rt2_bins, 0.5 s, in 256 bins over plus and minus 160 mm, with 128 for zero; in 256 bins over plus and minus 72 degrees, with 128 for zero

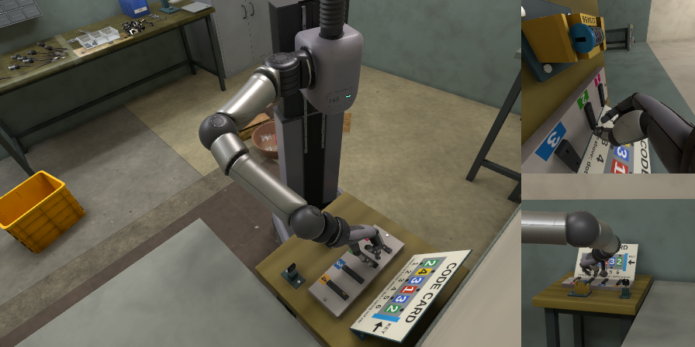R 552 -129 37, 55 27 -79, -31 94 11, 3, tips 13 28 105, 13 51 105, 5 36 62, -8 34 56. Base. Camera 847 -413 695, -70 13 -70, 29 95 -11

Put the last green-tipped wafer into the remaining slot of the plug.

0 128 128 122 128 128 128 247 128 128 128 128 128 128 128 128 128 128 128 128 128 128 128
